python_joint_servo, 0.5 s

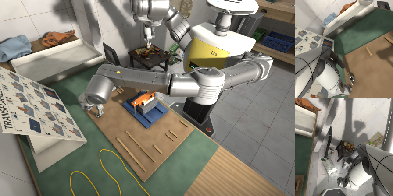R joints 143 65 -119 116 -46 111 -2, 363 -224 244, 0 0 -100, -51 -86 0, 14, tips 15 30 134, 16 74 135, 7 47 80, -11 44 71. L joints 102 17 -84 53 122 -54 -27, 743 -153 65, 0 0 -100, -23 97 0, 34, tips 13 -16 134, 16 -85 135, 7 -47 80, -11 -43 72. Torso joints 562. Base. Camera 844 303 602, -46 -49 -74, -75 66 3
right.servo_j([2.503, 1.130, -2.071, 2.023, -0.805, 1.936, -0.032])
right.gripper.move(0.014)
right.move_thumb(0.015, 0.030, 0.134)
right.move_index(0.016, 0.074, 0.135)
right.move_middle(0.007, 0.047, 0.080)
right.move_ring(-0.011, 0.044, 0.071)
left.servo_j([1.778, 0.295, -1.464, 0.924, 2.121, -0.935, -0.472])
left.gripper.move(0.034)
left.move_thumb(0.013, -0.016, 0.134)
left.move_index(0.016, -0.085, 0.135)
left.move_middle(0.007, -0.047, 0.080)
left.move_ring(-0.011, -0.043, 0.072)
torso.move(0.562)
base.move(0.000, 0.000, 0.000)

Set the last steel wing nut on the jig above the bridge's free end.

right.gripper.move(0.015)
right.move_index(0.017, 0.075, 0.136)
right.move_middle(0.007, 0.047, 0.079)
right.move_ring(-0.011, 0.044, 0.070)
left.servo_j([1.768, 0.295, -1.478, 0.943, 2.106, -0.908, -0.443])
left.move_thumb(0.013, -0.017, 0.134)
